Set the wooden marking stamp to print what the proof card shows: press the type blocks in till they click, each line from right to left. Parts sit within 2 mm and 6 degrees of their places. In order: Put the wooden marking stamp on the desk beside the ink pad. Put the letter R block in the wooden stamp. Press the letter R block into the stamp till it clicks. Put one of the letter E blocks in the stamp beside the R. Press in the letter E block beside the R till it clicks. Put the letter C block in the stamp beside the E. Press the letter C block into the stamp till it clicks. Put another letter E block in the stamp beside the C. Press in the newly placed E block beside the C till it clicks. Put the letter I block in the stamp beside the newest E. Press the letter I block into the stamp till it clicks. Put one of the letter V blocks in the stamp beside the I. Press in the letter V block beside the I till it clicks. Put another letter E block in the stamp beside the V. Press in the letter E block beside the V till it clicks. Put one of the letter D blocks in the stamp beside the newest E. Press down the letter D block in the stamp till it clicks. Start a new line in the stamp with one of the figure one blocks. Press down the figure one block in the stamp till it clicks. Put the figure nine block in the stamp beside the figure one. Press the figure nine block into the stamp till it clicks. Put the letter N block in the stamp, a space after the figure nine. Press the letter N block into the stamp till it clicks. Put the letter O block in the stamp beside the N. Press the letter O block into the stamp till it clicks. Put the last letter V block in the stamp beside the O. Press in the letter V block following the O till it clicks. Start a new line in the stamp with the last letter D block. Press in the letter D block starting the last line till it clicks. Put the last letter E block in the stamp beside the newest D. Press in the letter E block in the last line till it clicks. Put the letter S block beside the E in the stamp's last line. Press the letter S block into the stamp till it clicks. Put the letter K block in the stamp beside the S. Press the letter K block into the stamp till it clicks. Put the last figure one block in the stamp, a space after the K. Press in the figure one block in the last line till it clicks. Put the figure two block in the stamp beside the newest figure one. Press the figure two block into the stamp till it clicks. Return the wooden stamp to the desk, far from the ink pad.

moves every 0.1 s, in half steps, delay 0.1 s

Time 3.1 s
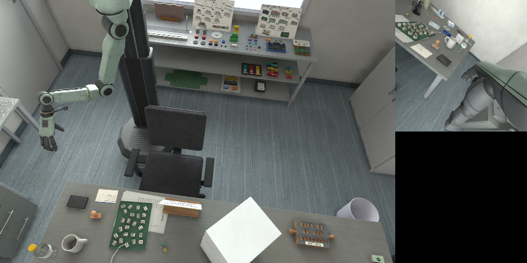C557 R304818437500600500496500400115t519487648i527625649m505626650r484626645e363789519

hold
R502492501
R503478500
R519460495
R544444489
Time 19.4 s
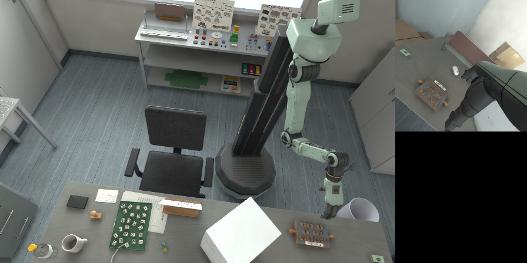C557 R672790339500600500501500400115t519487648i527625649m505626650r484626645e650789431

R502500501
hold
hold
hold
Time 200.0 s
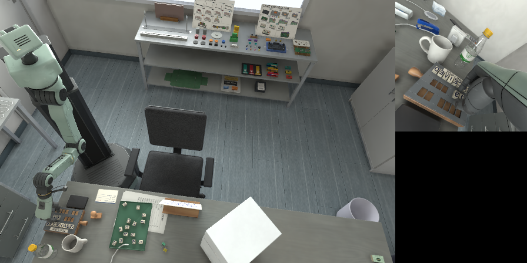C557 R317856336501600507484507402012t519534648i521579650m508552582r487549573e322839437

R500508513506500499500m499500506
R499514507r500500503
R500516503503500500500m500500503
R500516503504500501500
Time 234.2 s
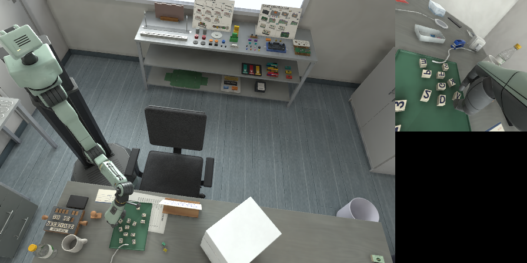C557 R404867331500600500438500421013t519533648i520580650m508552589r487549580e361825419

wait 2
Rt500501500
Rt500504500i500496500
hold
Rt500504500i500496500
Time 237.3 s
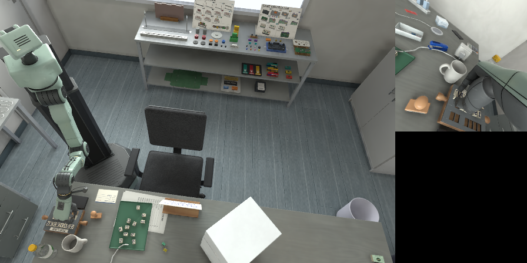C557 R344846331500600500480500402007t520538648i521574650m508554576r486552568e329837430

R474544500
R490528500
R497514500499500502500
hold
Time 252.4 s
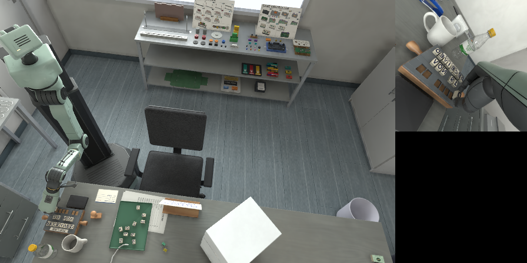C557 R311856344467594505484500401007t519537649i521573650m508554576r486552567e324841447

hold
R501500498502500501500
hold
R500500500
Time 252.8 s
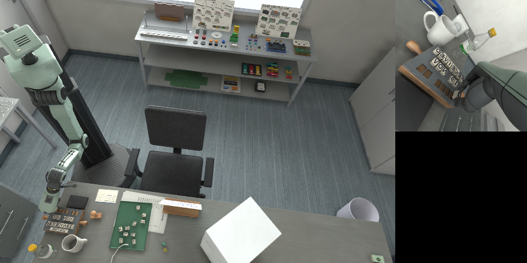C557 R311856344467594506484500401007t519537649i521573650m508554576r486552567e324840447

hold
hold
R500506497
R502514494500498500500
R504518495
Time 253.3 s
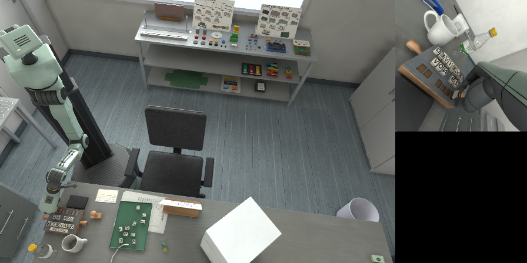C557 R311857343467594506485500401007t519537649i521573650m508554576r486552567e324840447

R501518498
R500514500
R500510500
hold
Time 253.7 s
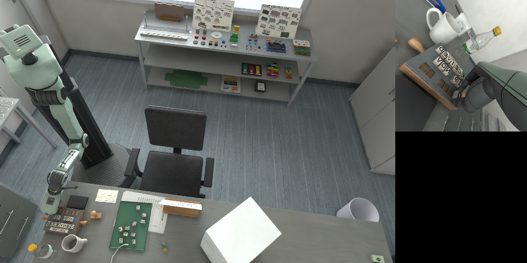C557 R311860343466594505485500401007t519537649i521573650m508554576r486552567e324841448

R500506500
hold
hold
R500498500
R500494500
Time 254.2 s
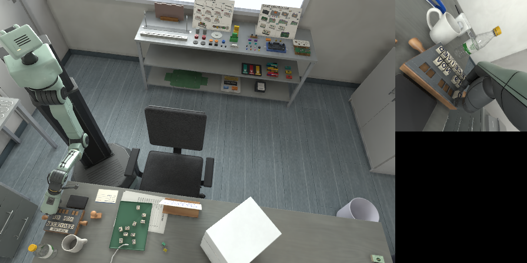C557 R311860343467594505485500401007t519537649i521573650m508554576r486552567e324841448

R500494500
hold
R502502501
R500506500
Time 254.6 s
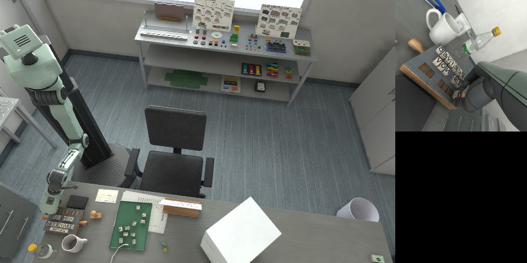C557 R311859343467594506485500401007t520537649i521573650m508554576r486552567e324841448

R500508500
R500506500
R500504500
hold
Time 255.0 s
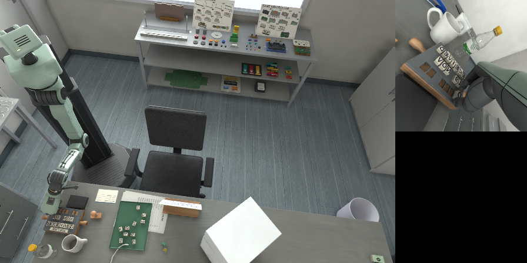C557 R311860343467594506485500401007t520537649i521573650m508554576r486551567e324841448

hold
R502502501t501507498i501493498
Rt500499500i500499500
R500502503i500501500
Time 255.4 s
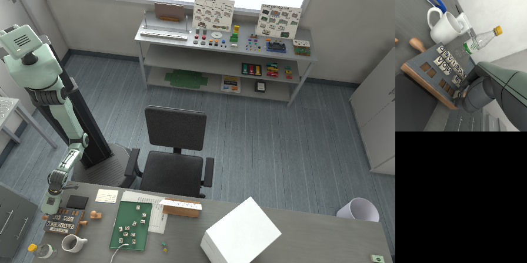C557 R311860343467594505485500401008t519536649i521573650m508554576r486552567e324841449

R500500503
R500500503t501500500i500501500
R500496503t500499500i500501500
R500490503t500496500i499504500
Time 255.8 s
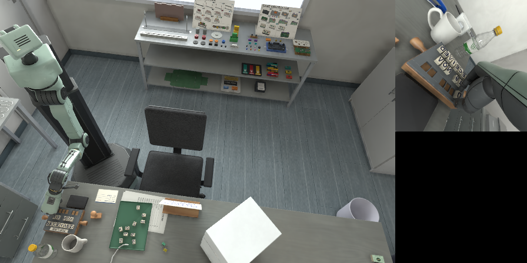C557 R312860344467594505485500401010t520535649i521576651m508554576r486551567e324841449

R500482500500500497500i499504499
R497478503501502486500t500498500
R495480506504502473500m500498504r500498505
R490488515505502458500t500501500m500499504r500499506
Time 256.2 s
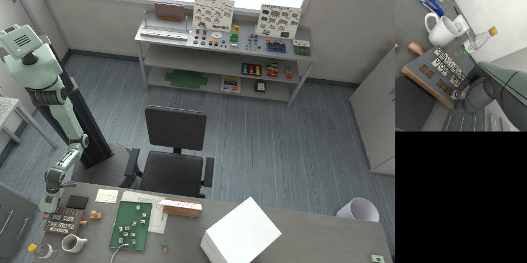C557 R312857345474596506484502401015t519532649i520579650m508554576r486551567e324841447

R490494522505502453500m500499509r500500508
R492502522503502467500m500501506r501499507
R497508516501500486500m500500504
R501512508501500496500m500500503r500498504
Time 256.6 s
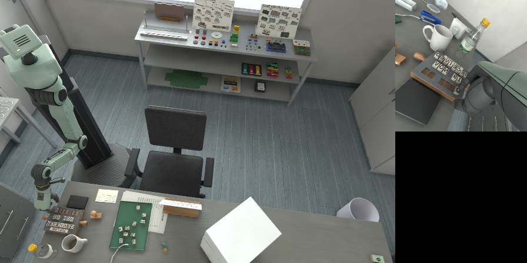C557 R311856349501600509485509402014t519533649i520580650m508553584r486550577e321840447

R500516503503500500500m500500503r500499502
R499516502504500501500
R500518503506500499500i500500501m500500503
R502518504
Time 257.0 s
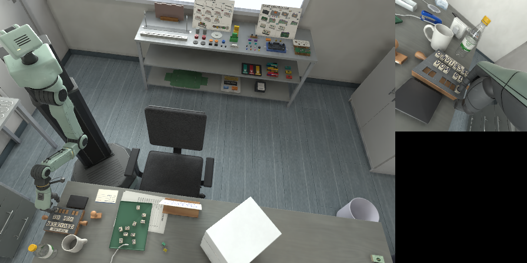C557 R311857349502600510485510402014t519533649i520579649m508553587r487548579e321840448

Ri500501501
hold
Ri499502501
R501516506
R499508504504500501500i499503501
R500496503502500501500
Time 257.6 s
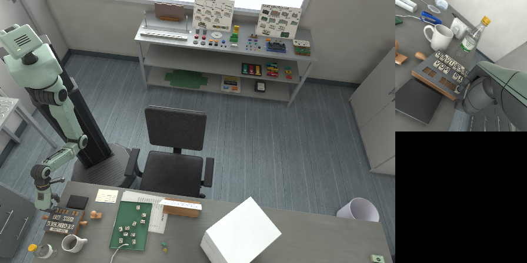C557 R311857349502600509485510402014t519533649i520579650m508552589r487548579e321841448

R502484501
R508470496
R533456485500498500500i500499500
R561448475499494502500
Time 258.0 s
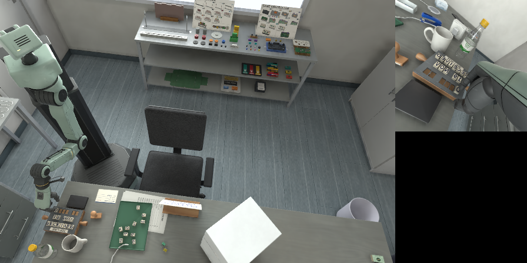C557 R312854349502600510485510402015t519533649i520581651m508552589r487548579e321840446

R588456463499492502500
R606470457497492500500
R613480455497490500500
R615486456497490497500
